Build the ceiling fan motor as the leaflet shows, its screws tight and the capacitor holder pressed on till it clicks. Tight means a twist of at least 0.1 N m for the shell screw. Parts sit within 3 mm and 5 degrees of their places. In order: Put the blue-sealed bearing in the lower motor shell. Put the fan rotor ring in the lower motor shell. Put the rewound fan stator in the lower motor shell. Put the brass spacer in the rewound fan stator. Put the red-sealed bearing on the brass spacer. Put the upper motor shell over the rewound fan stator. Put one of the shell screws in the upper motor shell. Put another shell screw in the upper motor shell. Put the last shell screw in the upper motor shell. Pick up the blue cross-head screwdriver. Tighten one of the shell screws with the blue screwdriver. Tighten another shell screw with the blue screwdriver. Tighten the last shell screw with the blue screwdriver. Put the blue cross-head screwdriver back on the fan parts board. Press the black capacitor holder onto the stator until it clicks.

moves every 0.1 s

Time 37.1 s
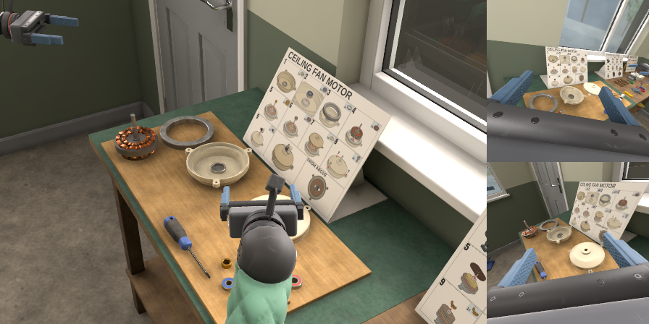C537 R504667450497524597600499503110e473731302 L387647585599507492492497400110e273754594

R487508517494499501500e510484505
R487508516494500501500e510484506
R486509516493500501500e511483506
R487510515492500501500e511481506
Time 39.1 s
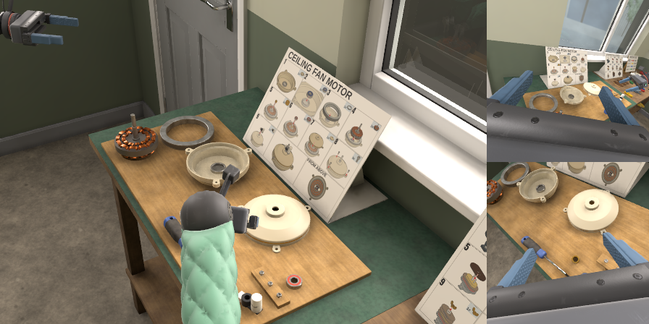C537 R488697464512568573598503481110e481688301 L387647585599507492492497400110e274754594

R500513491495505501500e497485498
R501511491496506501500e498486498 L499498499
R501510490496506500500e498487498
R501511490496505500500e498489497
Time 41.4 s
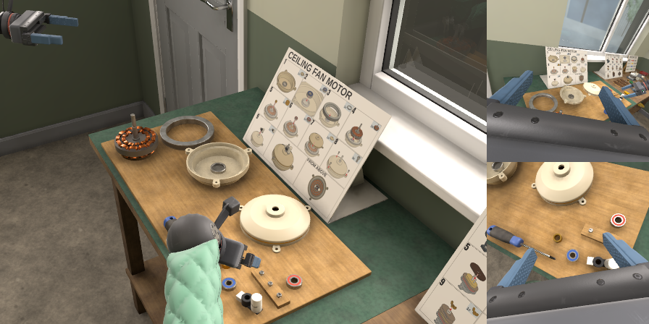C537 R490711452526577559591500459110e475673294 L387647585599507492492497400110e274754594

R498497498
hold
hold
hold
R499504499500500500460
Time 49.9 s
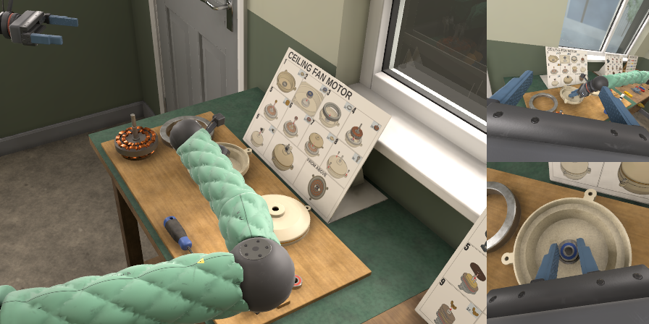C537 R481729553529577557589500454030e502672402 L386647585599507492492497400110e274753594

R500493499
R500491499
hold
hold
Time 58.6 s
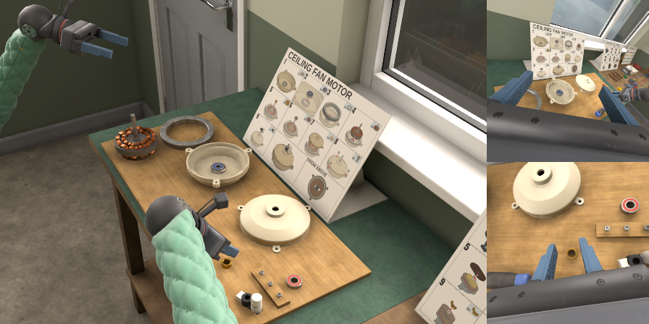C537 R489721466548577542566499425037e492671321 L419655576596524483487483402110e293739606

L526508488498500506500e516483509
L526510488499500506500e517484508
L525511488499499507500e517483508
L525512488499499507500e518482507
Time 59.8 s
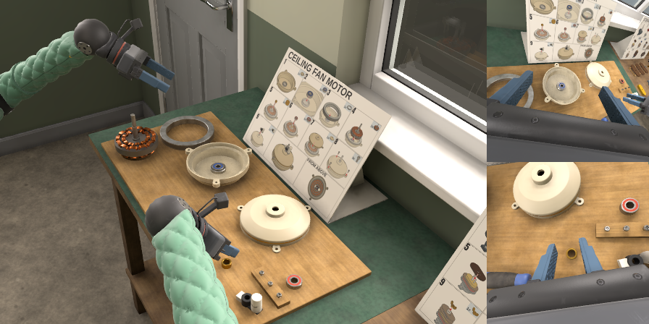C537 R489721466548577542566500425037e492670321 L451675565584553490503477403110e309713615

L514518502501494507500e510479504
L512518504502494507500e508479504
L510518505502494506500e507481503
L508518507502494506500e507481502
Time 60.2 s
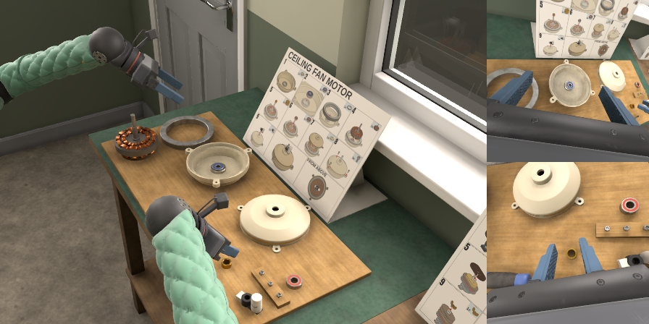C537 R489721466548577542566500425037e492671321 L457684567579561498514480403110e311703617

L507518509502494506500e505481502
L506517510502494505500e503481502
L504517512502493505500e505483501
L503516513502493505500e505485501
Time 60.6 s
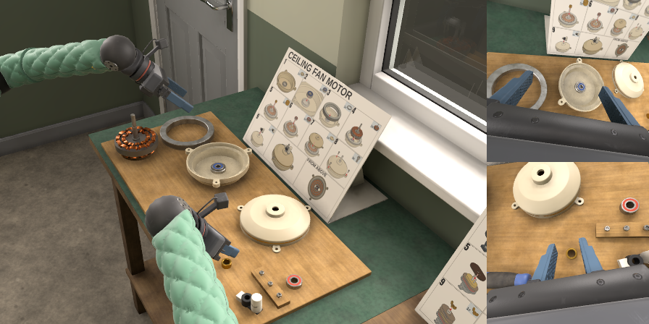C537 R489721466548577542566500425037e492670321 L460692572573568508524484404110e311694618

L502515514502493505500e504484501
L500514515502493504500e503483500
L499514516503493504500e500483501
L498513516503494504500e501486501
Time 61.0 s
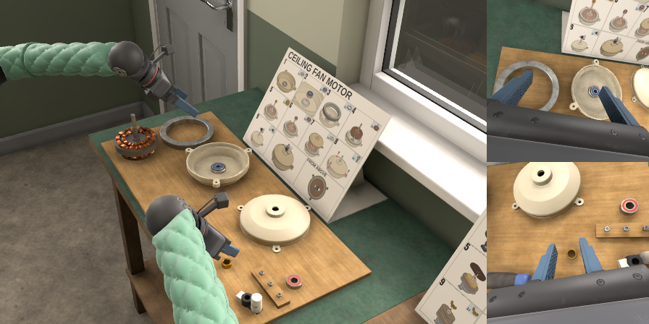C537 R489720466548577542566499425037e492670321 L461699579568572517535489407110e311686618

Re501503502 L497513515502494503500e501488500
L497511515502494503500e501489500
L496509515502494503500e501489500
L496508514502495503500e501489500
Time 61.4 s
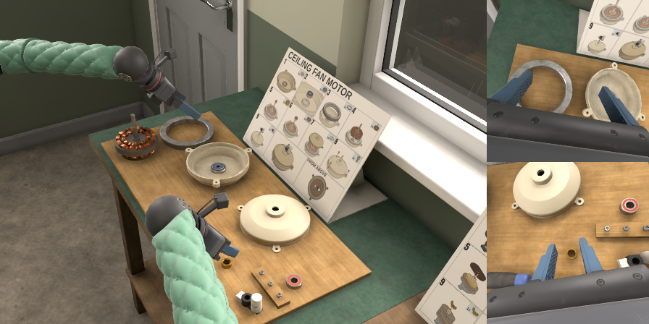C537 R489721466548577542566500425037e492670321 L460705586562574525543494410110e309681618

L495508514502495502500e500492500
L495507513502495502500e501493500
L495506511502496502500e501493500
L496504510502496501500e504493499
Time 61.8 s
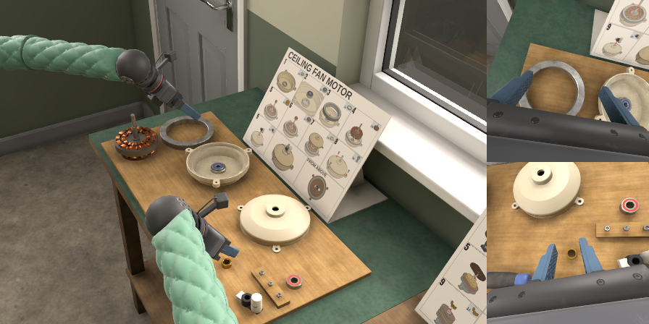C537 R489721466548577542566500425037e492670321 L458708592558575531549498413110e308677618

L497503508501497501500e502495500
L497502507501497501500e503496500
L497501506e503498500
L497501504501498501500e504498500
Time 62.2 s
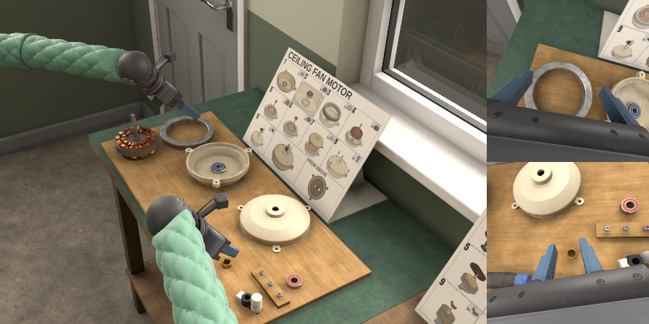C537 R489721466548577542566500425037e492670321 L457710595556575534553499415110e307675618

L498500502
hold
hold
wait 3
L499497498
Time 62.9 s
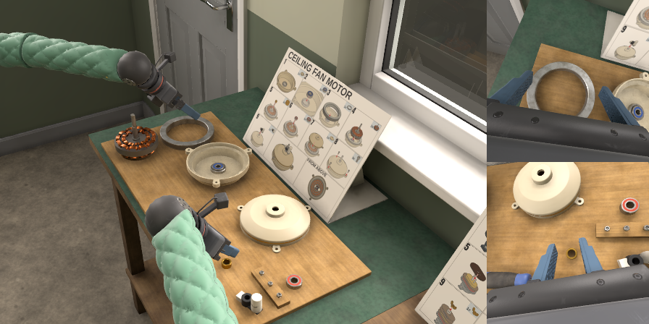C537 R489721466548577542566500425037e492670321 L457711596555576535554500416110e307674618

L498497498
hold
hold
hold
L500503499500500500475
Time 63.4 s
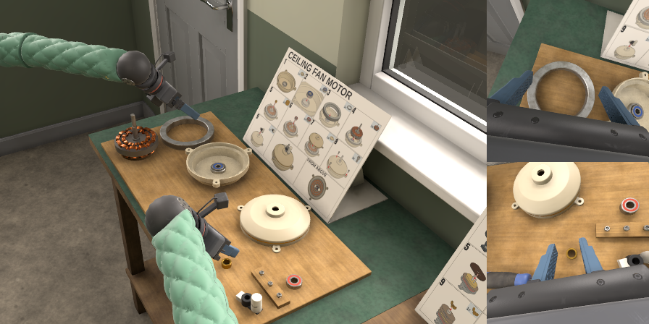C537 R489721466548577542566500425037e492670321 L456710596555576535554500416110e307674618

L500508499
L499513499
L499517499
L499515499
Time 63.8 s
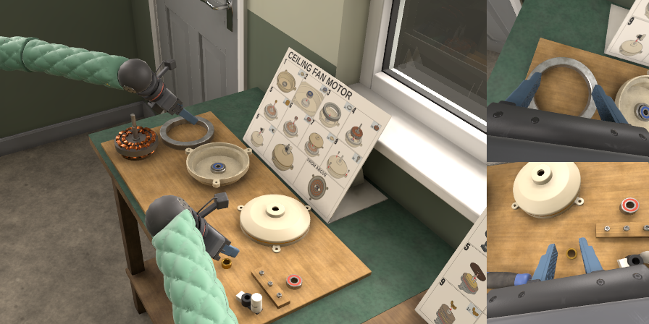C537 R489721466548577542566500425037e492670321 L456717596555576535554500416085e307677618

L499511499
L499504499
hold
L500498499
hold
L500499499
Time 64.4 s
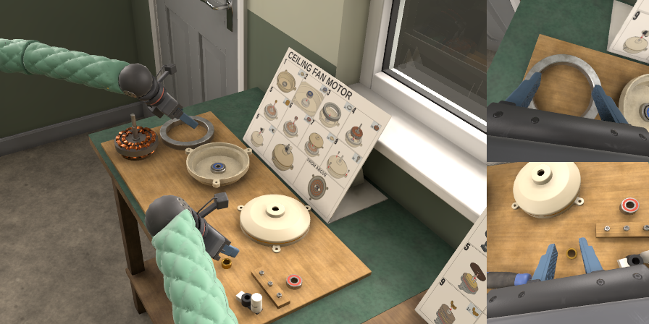C537 R489721466548577542566500425037e492670321 L456719596555576535554500416085e307678618

L500503499
L499509499
L499514499e505502500
L499516499
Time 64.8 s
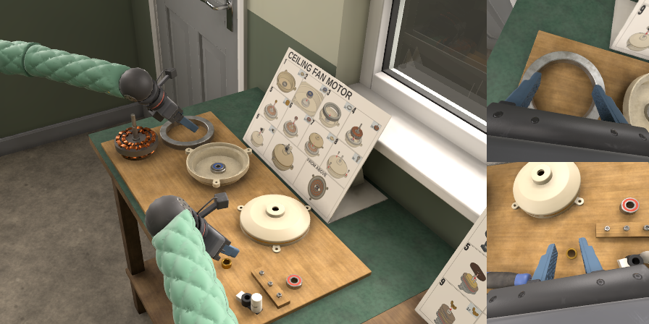C537 R489721466548577542566500425037e492670321 L456722596555576535554500416085e307679618

L500514498
L500511499500500500525
L499506499
hold
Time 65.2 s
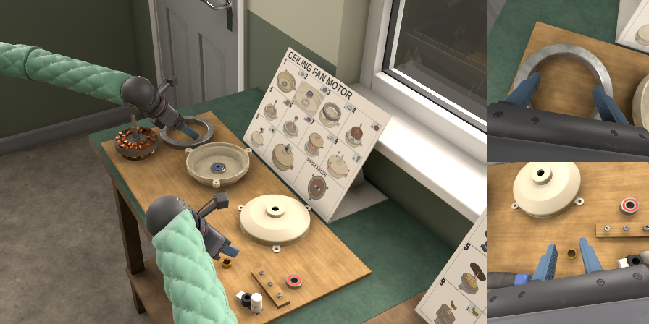C537 R489721466548577542566500425037e492670321 L456729596555576535554500416097e307680618

L499499499
L500499499
hold
hold
L500491498500501500500
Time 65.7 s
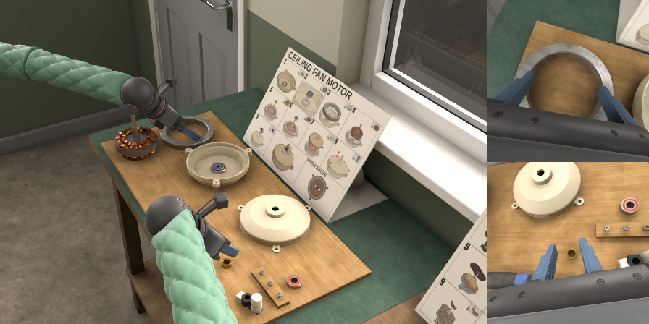C537 R489721466548577542566500425037e492670321 L456729596555576535554500416105e307680618

L501481497500503500500
L505466490500505499500
L509459480500506499500
L516465467501507499500e526486499
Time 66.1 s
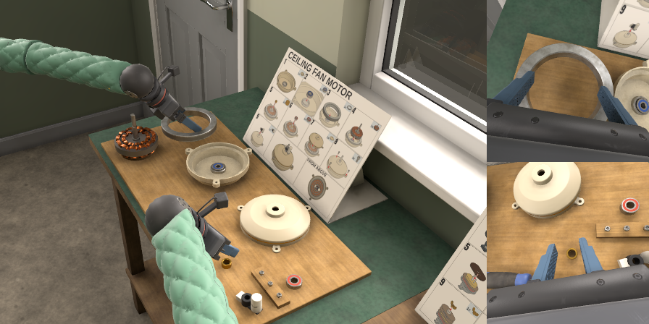C537 R489721467548577542566499425037e492670321 L459719592557576531548500412105e309678618

L522476459501507499500e536488498
L525486454500507500500e542493497
L526491452500507500500e544496496
L525492453501507499500e544495494
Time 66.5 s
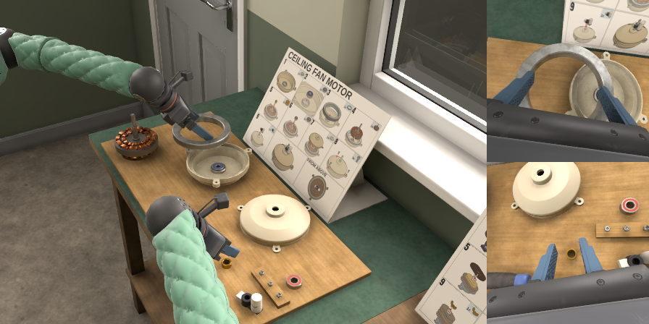C537 R489721467548577542566500425037e492670321 L471713571560576525538500407105e324673617

L524492453500506499500e543494493
L522495455500506499500e542498492
L520501460500506499500e538502492
L513508473e527504494
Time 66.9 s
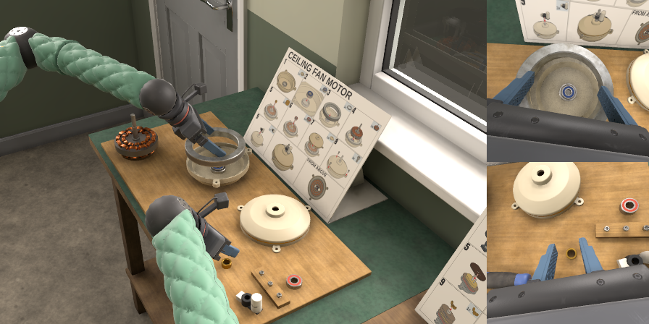C537 R489721466548577542566500425037e492670321 L480714553562576519530500405105e340672614

L505512489e514507497
L499507498e506507499
hold
L498496500
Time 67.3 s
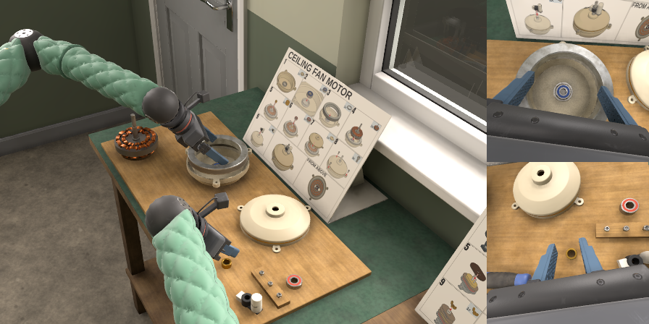C537 R489721466548577542566500425037e492670321 L481717552563576519530500405105e343673613

hold
hold
hold
L497500499501501499500
L497504499502501499500
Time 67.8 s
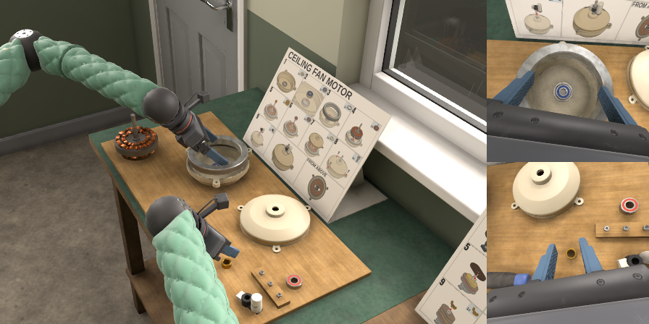C537 R489721466548577542566500425037e492670321 L481718552563575519529500404105e343673613

L497506499
L498504500
L498504500
L498504499
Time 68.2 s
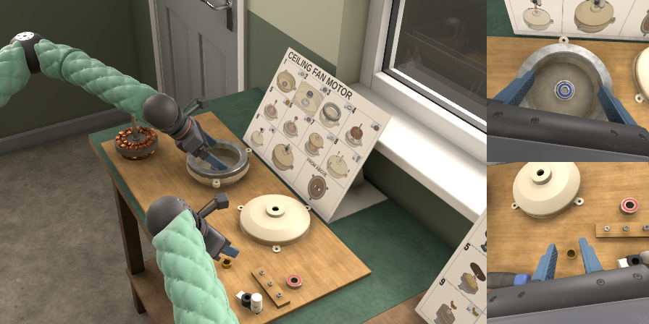C537 R489721466548577542566500425037e492670321 L481722552563575520529501404105e343675613

hold
hold
hold
L498499499501500500490
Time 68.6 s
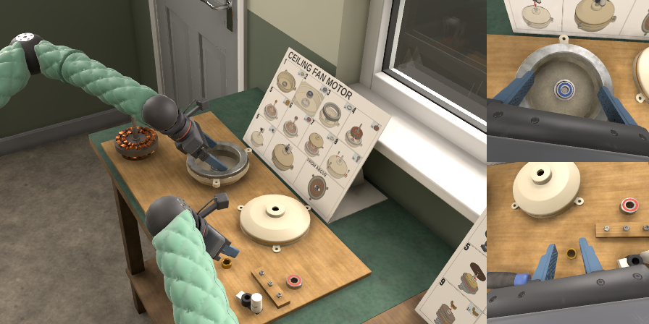C537 R489721466548577542566500425037e492670321 L481723552563575519529500404105e343676613

L498499499501500500490
L499499499501500500490
L499499500501500500494
hold
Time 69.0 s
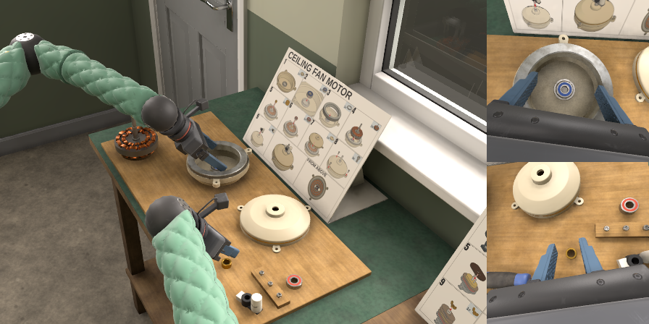C537 R489721466548577542566500425037e492670321 L481722552563575520529501404089e343676613

hold
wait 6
L499499501
hold
hold
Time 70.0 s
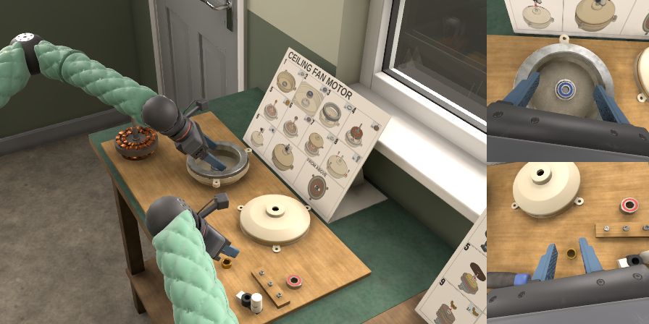C537 R489721466548577542566500425037e492670321 L481723552563575520529501404089e343676613

hold
L499489500500499500500
L497480501
L487472505499497500500e492489501
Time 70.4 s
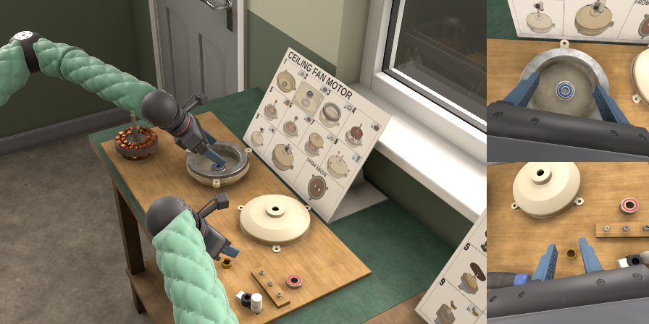C537 R489721466548577542566500425037e492670321 L480718552563575521530501405089e342675613

L475469510499494500460e482487503
L463470516499493501460e471489505
L456476518499493501460e463493506
L453479521499493501460
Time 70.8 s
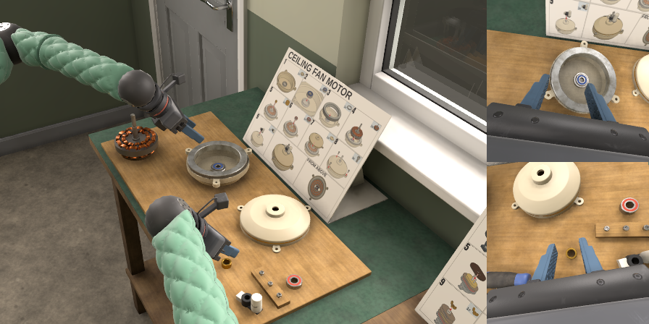C537 R489721466548577542566500425037e492670321 L464706559560576526540500408050e329669616

L453480521500493501476
L453481520500494502500
L453480520499494502500e457498501
L453480520499493501500e457498499
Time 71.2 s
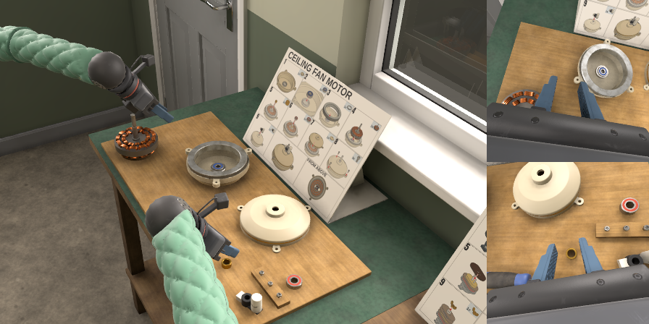C537 R489721466548577542566500425037e492670321 L446699567557577530547500412036e309668617

L453480520499493501500e456500498
L453483519499493501500
L457488518500494501500
L471501512500496502500
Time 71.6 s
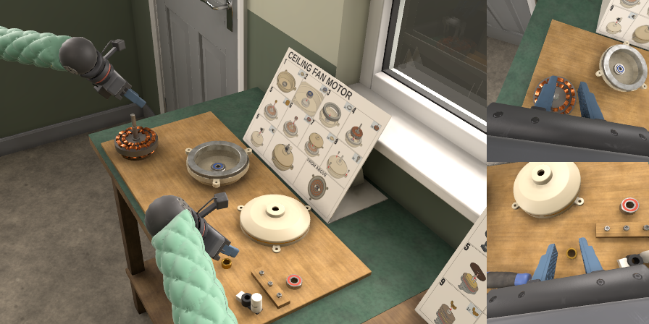C537 R489721466548577542566500425037e492670321 L425693576552578535556500417036e289670616

L487511505500498501500
L497510501
hold
hold
